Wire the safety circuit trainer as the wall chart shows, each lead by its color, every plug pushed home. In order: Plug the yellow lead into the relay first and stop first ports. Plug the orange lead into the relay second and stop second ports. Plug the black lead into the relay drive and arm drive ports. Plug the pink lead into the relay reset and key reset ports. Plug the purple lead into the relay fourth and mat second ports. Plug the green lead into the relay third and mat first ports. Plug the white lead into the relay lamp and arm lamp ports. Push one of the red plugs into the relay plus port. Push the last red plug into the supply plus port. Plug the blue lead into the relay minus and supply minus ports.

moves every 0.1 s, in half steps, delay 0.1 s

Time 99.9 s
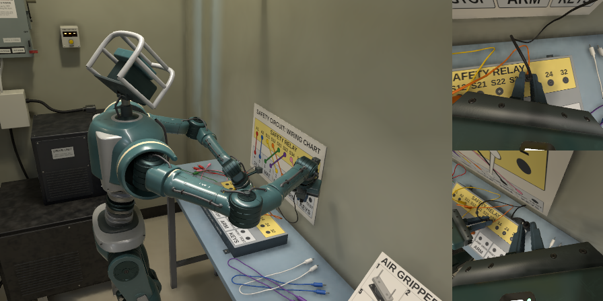C525 R577678536514585551593506464012e518634453 L543708566557582503505500400012e473647627

L490508466
L489514468
L493510483
hold
hold
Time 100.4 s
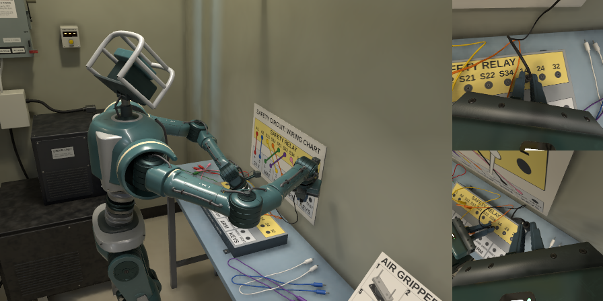C525 R577678536514585551593506464012e518634453 L541709559557582503505500400012e474648623

L500508498
L498514498
L498514500
L500512500
L500512500e501498496
L500510500
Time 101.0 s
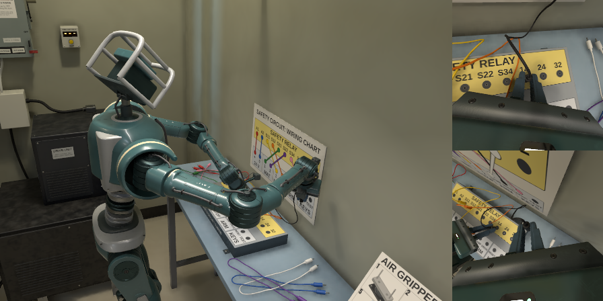C525 R577678536514585551593506464012e518634453 L541712559557582503505500400012e474650622

hold
hold
hold
L498514500
L498522500
L498526500
